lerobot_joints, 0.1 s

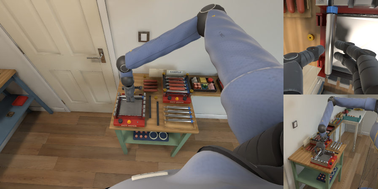R joints 90 30 -119 107 -65 -24 8, 733 -155 90, 24 -11 -96, -90 36 -27, 23, tips 0 -27 176, 15 19 178, -15 19 178. Torso joints 878. Base. Head -19 51. Camera 131 -31 868, 59 -20 -78, -33 -94 0
{"j1.pos": 89.8, "j2.pos": 29.6, "j3.pos": -119.0, "j4.pos": 107.1, "j5.pos": -64.7, "j6.pos": -24.0, "j7.pos": 7.9, "grip.pos": 15, "thumb_x.pos": 0.0, "thumb_y.pos": -27.0, "thumb_z.pos": 176.5, "index_x.pos": 15.2, "index_y.pos": 18.6, "index_z.pos": 178.0, "middle_x.pos": -15.2, "middle_y.pos": 18.6, "middle_z.pos": 178.2, "t1.pos": 878.2, "forward.pos": 0.0, "left.pos": 0.0, "turn_left.pos": 0.0, "pan.pos": -19.1, "tilt.pos": 50.8}

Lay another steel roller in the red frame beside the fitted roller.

{"j1.pos": 91.4, "j2.pos": 31.7, "j3.pos": -118.6, "j4.pos": 110.4, "j5.pos": -66.3, "j6.pos": -23.8, "j7.pos": 9.0, "grip.pos": 16, "thumb_x.pos": 0.0, "thumb_y.pos": -25.0, "thumb_z.pos": 176.5, "index_x.pos": 15.2, "index_y.pos": 22.6, "index_z.pos": 178.0, "middle_x.pos": -15.2, "middle_y.pos": 22.6, "middle_z.pos": 178.2, "t1.pos": 878.2, "forward.pos": 0.0, "left.pos": -0.1, "turn_left.pos": 0.0, "pan.pos": -19.1, "tilt.pos": 50.8}
